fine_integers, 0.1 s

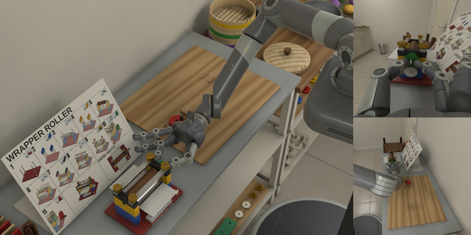R 514 338 95, 10 99 -6, 99 -10 0, 10, tips 0 -20 176, 30 123 159, 0 14 176, -30 121 160. Base. Camera -48 1265 1397, 34 -61 -71, -88 -47 -2
51411,33828,9545,-13269,-11979,-12533,1050,0,-1967,17631,3034,12263,15891,0,1413,17648,-3034,12120,16014,0,0,0

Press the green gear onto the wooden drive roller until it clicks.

51294,34665,9535,-13231,-12034,-12456,1746,0,-2067,17531,3034,12508,15652,0,1713,17848,-3034,12220,15914,-1,0,3
